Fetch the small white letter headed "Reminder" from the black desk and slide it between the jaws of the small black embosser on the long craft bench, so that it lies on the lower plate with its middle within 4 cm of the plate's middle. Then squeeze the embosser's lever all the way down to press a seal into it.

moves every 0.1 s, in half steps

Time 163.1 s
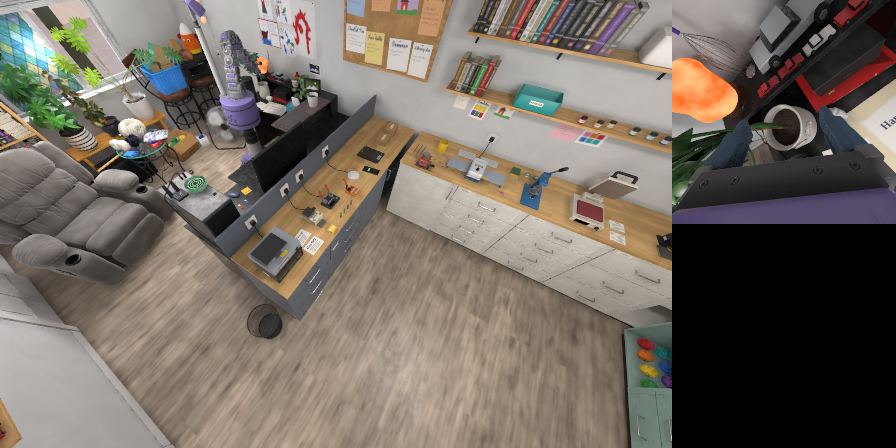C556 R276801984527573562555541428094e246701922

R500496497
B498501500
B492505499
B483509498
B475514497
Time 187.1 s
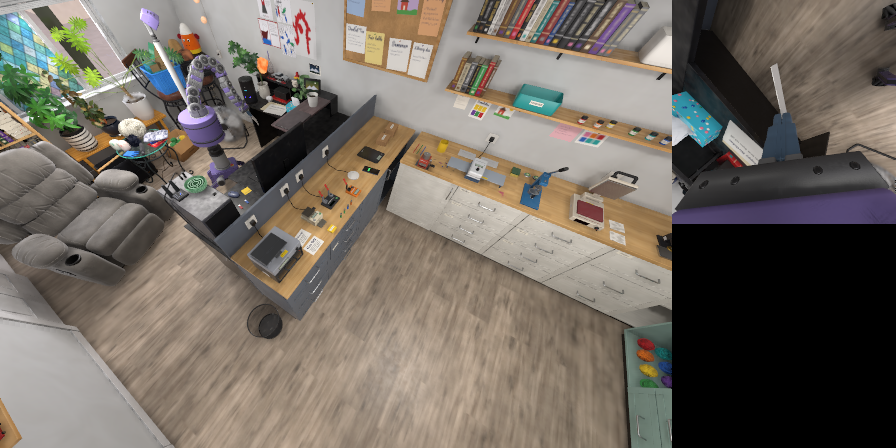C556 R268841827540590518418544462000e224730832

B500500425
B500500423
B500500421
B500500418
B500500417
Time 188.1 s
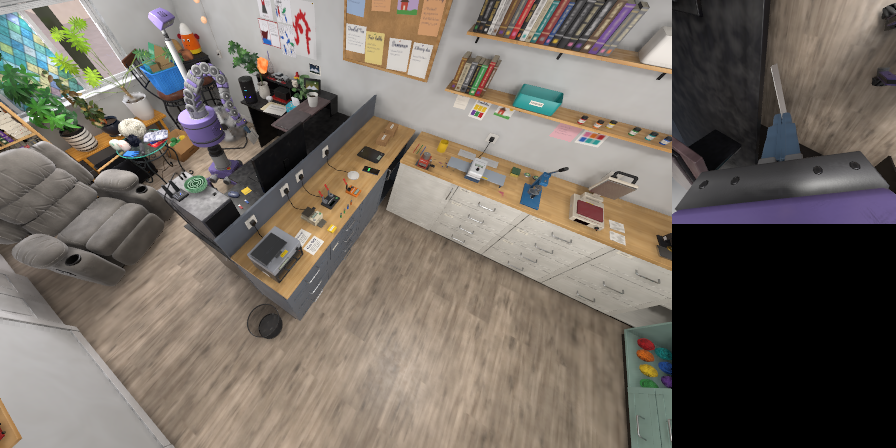C556 R277841751543590492412544517000e245730780

B500500414
B500500412
B500500412
B500500413
B500500414
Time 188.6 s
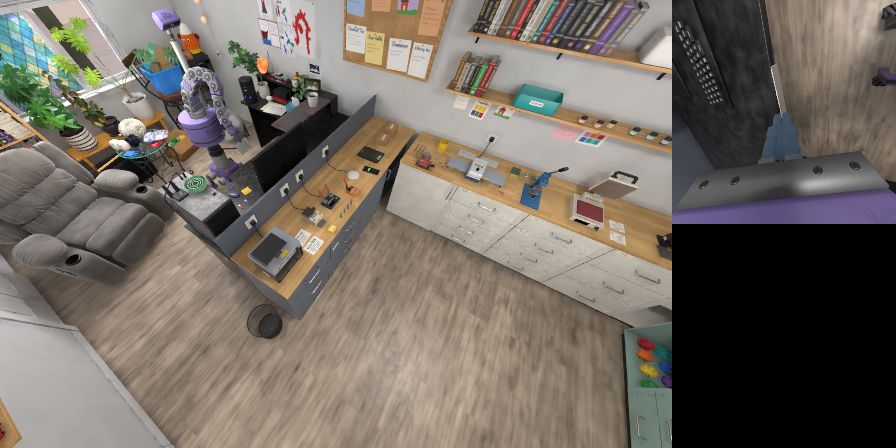C556 R263841712538590478422544545000e241730750

B500500414
B500500415
B500500416
B500500417
B500500418
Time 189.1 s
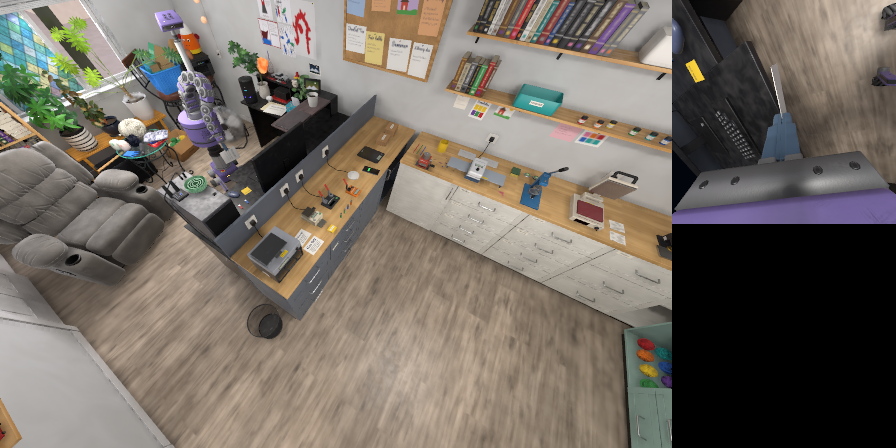C556 R237841681529590467440544567000e229730724

B500500420
B500500422
B500500424
B500500427
B500500429
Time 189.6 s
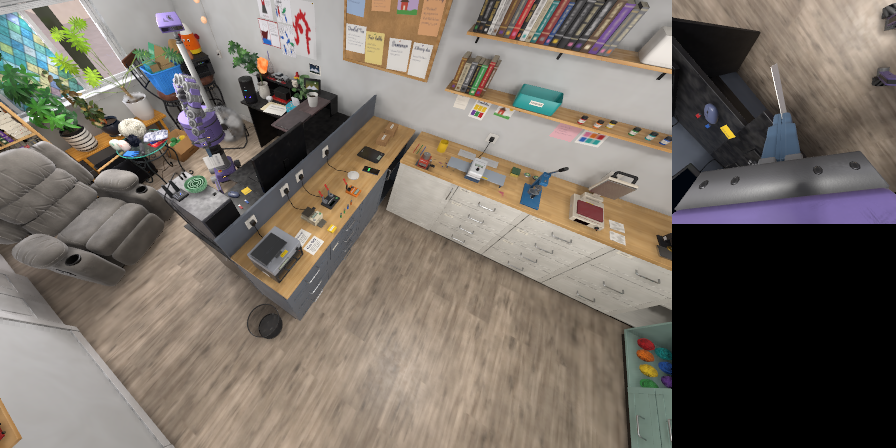C556 R206841661518590460463544582000e211730704

B500500430
B500500434
B500500437
B500500439
B500500442
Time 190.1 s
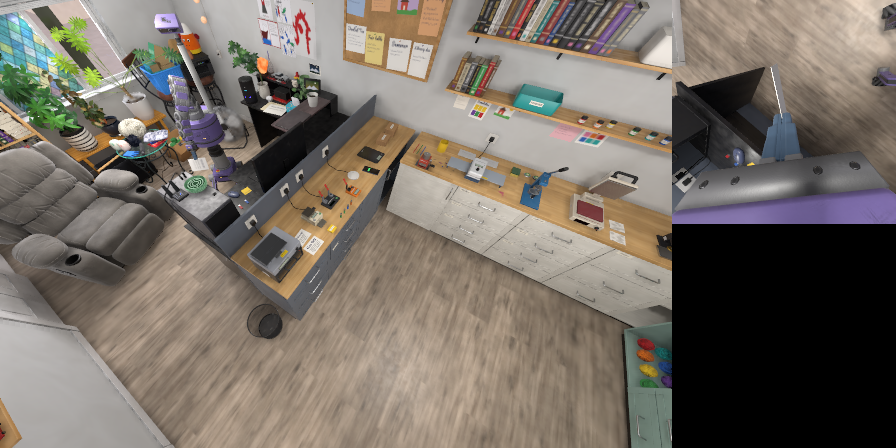C556 R176841651508590457484544588000e192730692

B500500445
B500500449
B500500452
B500500456
B500500459
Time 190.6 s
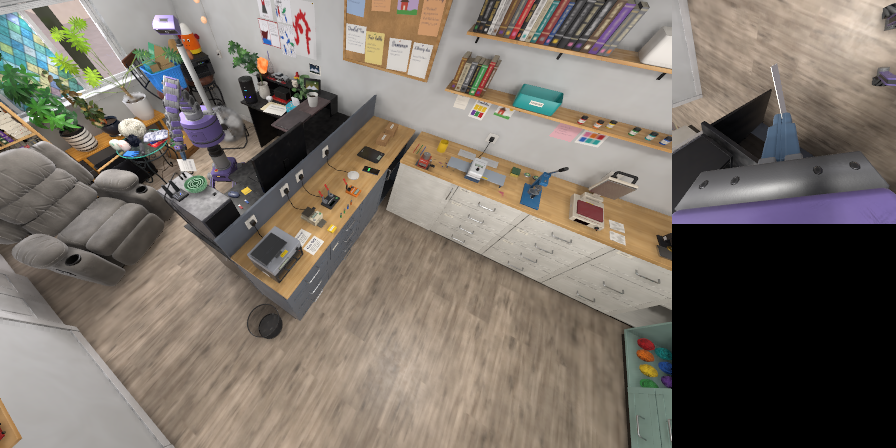C556 R152841649499590456501544590000e175730686

B500500463
B500500467
B500500471
B500500475
B500500478
